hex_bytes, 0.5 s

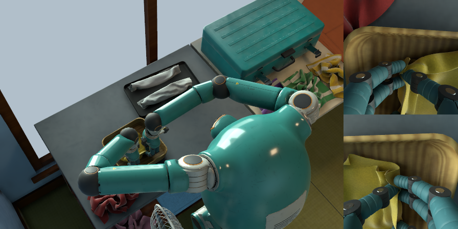R -61 1653 830, -10 99 -3, 61 3 -79, 0, tips 0 -12 144, 12 -1 144, -12 1 146. L -136 1653 777, -2 100 3, -60 -4 80, 0, tips 0 10 144, 12 -2 145, -12 1 145. Base. Camera 2466, 2 85 52, 100 -2 0

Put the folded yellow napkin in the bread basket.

8097FF7ED76181D81AD878006C489E8009988838009A28867FE7FE7EC8AE7F27F5D888009748A680066988A80066487E800800800
